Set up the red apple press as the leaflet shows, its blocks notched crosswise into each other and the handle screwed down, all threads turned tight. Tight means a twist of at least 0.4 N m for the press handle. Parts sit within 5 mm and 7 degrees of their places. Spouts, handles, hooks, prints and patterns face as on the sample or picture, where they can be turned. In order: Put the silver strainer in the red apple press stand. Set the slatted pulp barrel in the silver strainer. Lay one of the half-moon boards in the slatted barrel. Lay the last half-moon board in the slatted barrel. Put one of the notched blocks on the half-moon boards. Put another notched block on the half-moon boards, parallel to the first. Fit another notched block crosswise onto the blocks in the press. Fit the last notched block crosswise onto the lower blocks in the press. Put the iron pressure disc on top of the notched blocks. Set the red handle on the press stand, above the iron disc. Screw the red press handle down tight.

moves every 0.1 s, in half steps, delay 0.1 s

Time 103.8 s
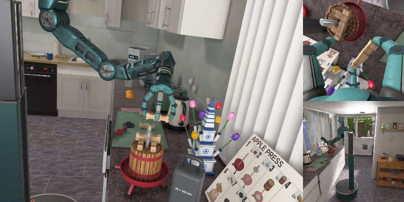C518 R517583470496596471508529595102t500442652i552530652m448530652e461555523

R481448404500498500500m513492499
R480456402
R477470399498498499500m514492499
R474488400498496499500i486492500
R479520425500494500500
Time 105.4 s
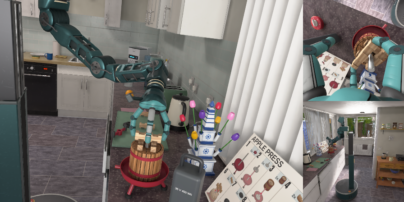C518 R510592440497596471504529596101t500442652i551530652m448530652e456551506

R499512502501500498500
R499516504
R497518503501500498500
R499518502i483490499m518490499
R500518500
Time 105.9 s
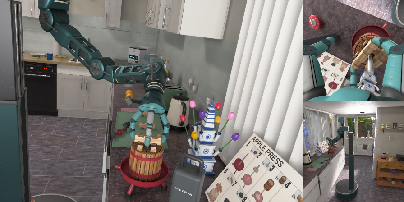C518 R510597440498596472504528596101t500442652i551530652m448530652e455554507

R500516500
R498516499
R500510500m519489499
hold
Rm519489498
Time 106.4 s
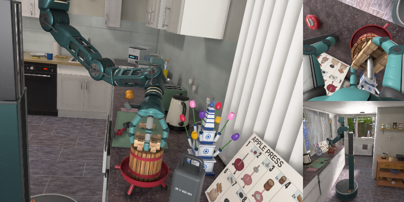C518 R510600440498596471504529596101t500442652i551530652m448530652e455554507

Ri482490499
Rt500496500i485492499m516491499
Rt500490500i491495501m510494501
Ri493496501m508495501
Ri494496502m507496502
Ri495497501m505497501
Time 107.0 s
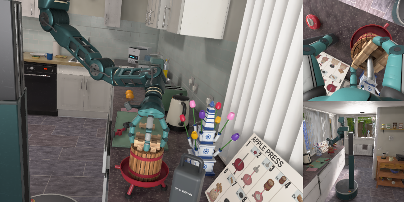C518 R510599440498596472504528596108t500433652i552530653m448530653e455554507

Ri496498501m504498501
Ri497498501m503498501
Ri498499501m501499501
Ri499500500m500500501
Ri501500500m499501500
Ri502501500m498501499
Ri503501500m498501499
Ri503502499m497502499
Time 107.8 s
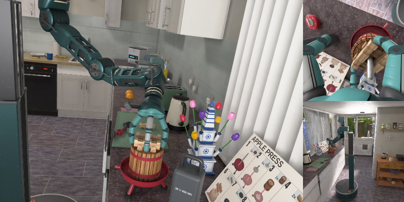C518 R510600440498596472504528596112t500432652i554531654m446531654e455554507

Ri504502499m496502499
Rm496502499
hold
hold
hold
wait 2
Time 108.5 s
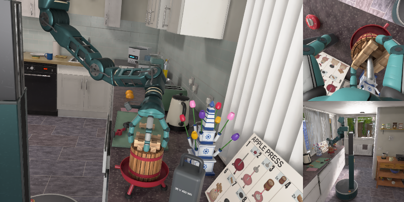C518 R510600440498596472504529596118t500432652i558534653m441534652e455554507

R499476504
R501454511500498500500t500498500i502501500m499501500
R506444523502492499500i503501500m498501500
R511452539505486497500t500498500
R521472569505478497500
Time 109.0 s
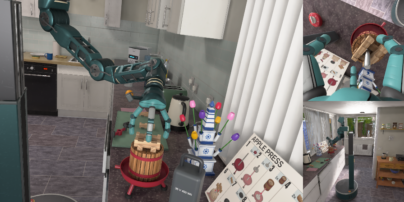C518 R511589446502596473498527596123t500430652i560535653m440535652e455555509

R531492595507474498500
R533506611509474499500
R528512613509478497500
R522518613509482497500
R517520614509482497500
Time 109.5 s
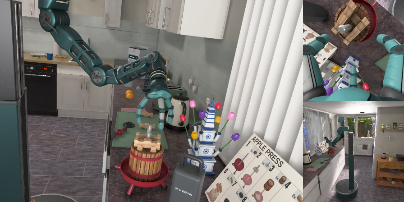C518 R518591472509598480480521596123t500430652i561535653m440535652e453565522

R513520613511484497500
R511522614511484497500
R509522614511484497500
R507524615513484498500
R505526614515486498500
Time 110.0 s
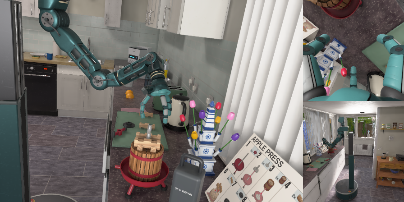C518 R521596503514599492466513593123t500430652i561535653m440535652e450573534

R503526612515486498500
R501524613515486498500
R501524613515486498500
R501524613515486500500
R501526613515486500500
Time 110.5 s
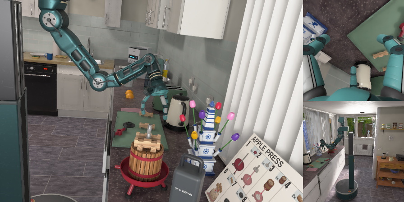C518 R521603533515599506455501589123t500430652i561535653m440535652e446577545

R498526615515484498500
R496526614515486498500
R494524613515486498500
R493522613513486498500
R491524612513486498500
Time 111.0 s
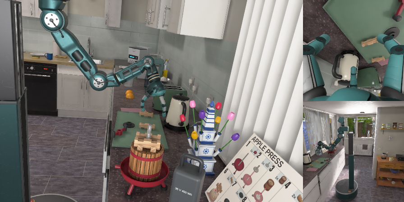C518 R520610563514597520444491582123t500430652i561535653m440535652e443579555

R491524612515486498500
R490524614515486498500
R488524614515486498500
R486524613516486496500
R486524613516486496500
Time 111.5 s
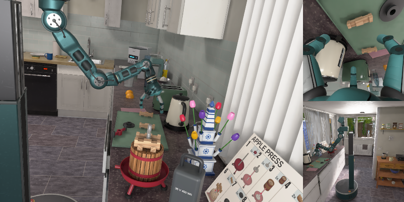C518 R517616593513593534434482573123t500430652i561535653m440535652e440580564

R485526610516486496500
R482524612516484496500
R480526611518484497500
R481526609520484498500
R483530602520484496500
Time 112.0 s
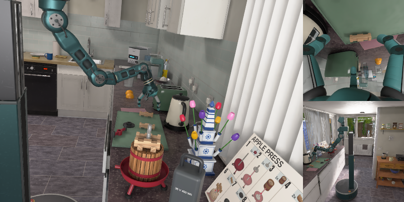C518 R512623623509587549424474559123t500430652i561535653m440535652e437578572

R484530591518486495500
R487534569518488495500
R490532545516490496500
R494520519
R498506506
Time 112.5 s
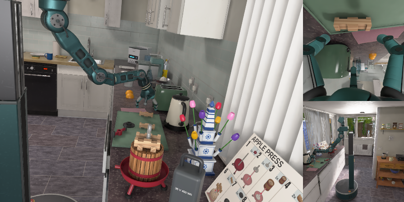C518 R509630639506579561418469548123t500430652i561535653m440535652e436577576

hold
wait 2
R501500498
R503500497
hold
hold
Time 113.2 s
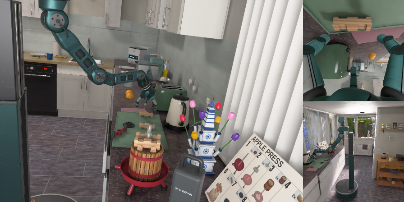C518 R509630639506579561418470548123t500430652i561535653m440535652e437577576

hold
R500518500502500501500
R500536500
R501542498
R502536501
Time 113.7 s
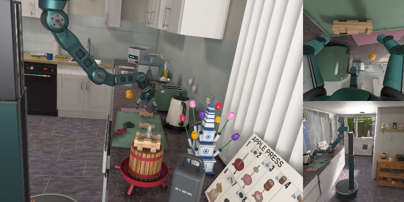C518 R510636639505579561418469547123t500430652i561535653m440535652e437577576

R500532500
R500526500
R500514500
R500504500
hold
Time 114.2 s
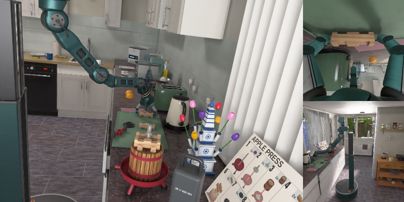C518 R510641639506579561418469548123t500430652i561535653m440535652e438576577

Rt500504500i499499500m503498500
Rt500510500i494496500m508496500
Rt500513500i491495500m511494500
Rt500509500i491495500m505497500
Ri497498500m505497500
Rt500495500i497498500
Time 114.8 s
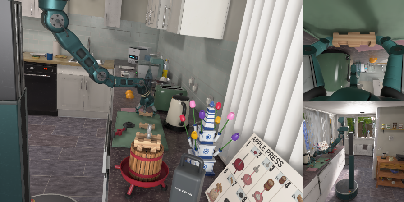C518 R510641639506579561418469548104t500441653i554531653m449530652e438576577

Rt500500501i491495500m509495500
Rt500506501i485492500m514492500
Rt500509500i488493500
Rt500517499i484490499m513492498
Rt500514499i486491499m507496498
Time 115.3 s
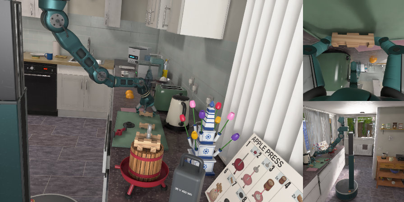C518 R510641639506579561418469548090t500439653i551529653m464521652e438576576

Rt500510499i490493499m501500499
Rt500507500i492494500m495503501
Rt500505500i493494500m493504501
Rt500504500i494495500m494504501
Rt500504500i495495500m495503501
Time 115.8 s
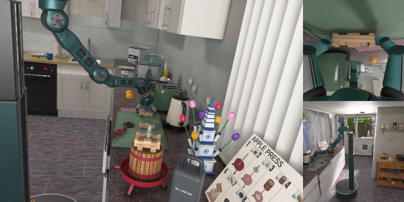C518 R510641639506579561418469548092t500440652i552530653m462522652e438576576

R499498502t500504500i496496500
Rt500503500i496496500m497502500
Ri496497500
Ri496497500
Ri496497500m499501500
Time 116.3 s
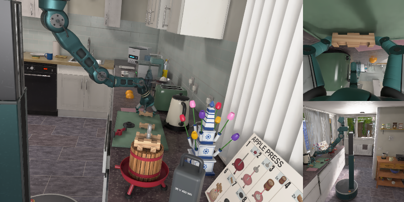C518 R510641639506579561418469548097t500439652i552530652m457525652e438576577

R501494498i496496500
R501482498t500504500i495496500m501499500
R500470500t500505500i495495500m502499500
R500462500i495495500
R500468500i495495500
R500482500t500504500i495496500m499500500
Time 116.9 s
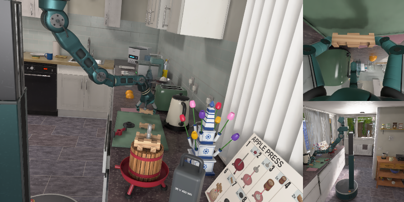C518 R510635639506579561418469548096t500439652i552530652m458524652e437577576

Ri496496500
Rt500503500i496497500
Ri496497500m499501500
R499490496501504498500i496497500
R500472485501508498500i496497500
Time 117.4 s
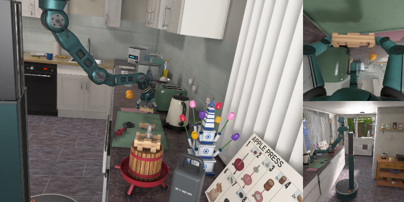C518 R510633639507579561418469548097t500439652i552530652m457525652e436578576

R502456465502514499500i496497500
R506450439502520499500i496496500
R507452416500524500500i495496500
R509456402500526500500i495496500
R508458398500524500500i496496500
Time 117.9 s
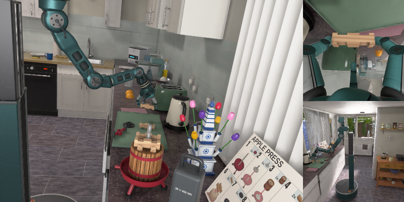C518 R512621622519578560428470562097t500439652i552530652m457525652e431584568

R507462395499522502500i496496500
R505462395499522502500i496497500
R503464394500522500500i496497500
R503464394500522500500i496497500
R503466394500522500500i496497500
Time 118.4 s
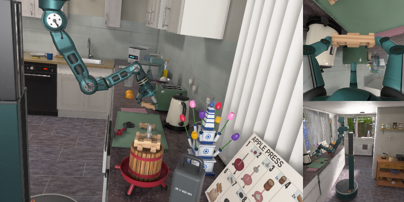C518 R513611594530578555442469576097t500439652i552530652m457525652e428588557

R501466394500522500500i496497500
R501466394499520502500i496497500
R499464393499520502500i496497500
R499466395498522499500i496497500
R497468394498522499500
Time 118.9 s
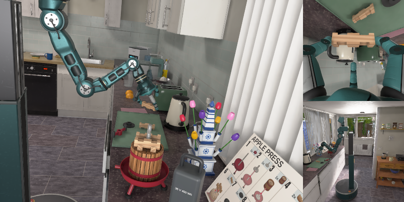C518 R514602566540578548458469585097t500439652i552530652m457525652e429589549

R497466394500522500500
R496464392500522500500
R493466393500522500500
R492468395500522500500
R492466395499522502500
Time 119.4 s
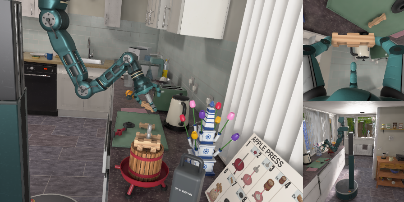C518 R512593538549578540476469592097t500439652i552530652m457525652e431587539

R492466395498522501500
R491468395498522499500
R489468394500524500500
R487466393500524500500
R487468393500524500500
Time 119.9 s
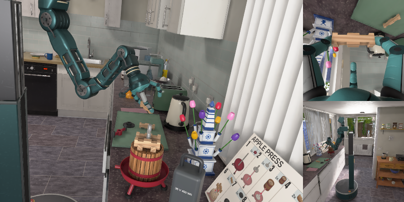C518 R510584510556578529495469595097t500439652i552530652m457525652e435583527

R487468393498522499500
R486468395498524501500
R486470395499524502500
R487474393500526500500
R487476393500526500500
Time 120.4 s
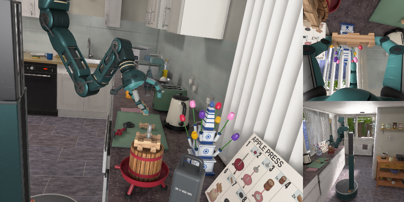C518 R507577481560578516515469594097t500439652i552530652m457525652e438575513

R489482392498528499500
R492492391498532499500
R500514404498532499500
R510538428500528500500
R515554457500520500500
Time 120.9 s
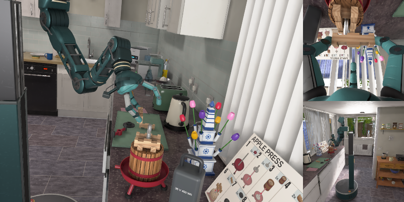C518 R506578455563578500539469587097t500439652i552530652m457525652e438570504

R516554482
R513540498
R505520504
hold
hold
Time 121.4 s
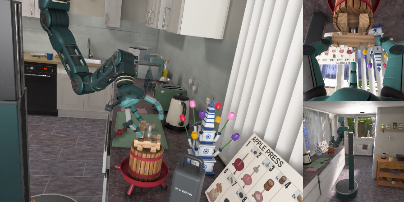C518 R508586453563578497543469585097t500439652i552530652m457525652e437572506

hold
hold
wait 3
R500508500500502500500
R502518501499502502500
R502524501
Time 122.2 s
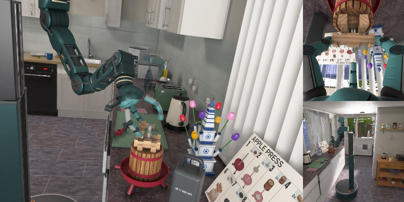C518 R509588453562578496543469585097t500439652i552530652m457525652e437572506

R502524501
R500522500
R500520500
hold
R500504500
